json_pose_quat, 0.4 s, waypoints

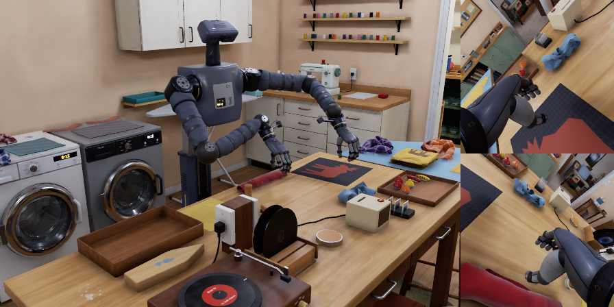R 437 41 88, 0 0 -100, 100 -2 0, 66, tips 15 7 124, 21 88 126, 4 87 125, -13 88 121, -28 90 109. L 592 319 108, 0 0 -100, -98 19 0, 44, tips 15 -18 124, 21 -76 125, 4 -76 126, -12 -77 122, -28 -79 109. Base. Camera 1618 -1371 734, -70 65 -30, 69 73 -2
{"right": {"position": [0.437, 0.041, 0.088], "rotation": [0.001, -0.713, -0.701, 0.001], "gripper": 0.066, "thumb": [0.015, 0.007, 0.124], "index": [0.021, 0.088, 0.126], "middle": [0.004, 0.087, 0.125], "ring": [-0.013, 0.088, 0.121], "little": [-0.028, 0.090, 0.109]}, "left": {"position": [0.592, 0.319, 0.108], "rotation": [0.001, -0.638, 0.770, -0.002], "gripper": 0.044, "thumb": [0.015, -0.018, 0.124], "index": [0.021, -0.076, 0.125], "middle": [0.004, -0.076, 0.126], "ring": [-0.012, -0.077, 0.122], "little": [-0.028, -0.079, 0.109]}, "base": [0.000, 0.000, 0.000]}

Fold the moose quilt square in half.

{"right": {"position": [0.553, 0.074, 0.098], "rotation": [-0.001, -0.771, -0.636, -0.001], "gripper": 0.067}, "left": {"gripper": 0.043, "thumb": [0.015, -0.017, 0.124], "middle": [0.004, -0.076, 0.125]}}
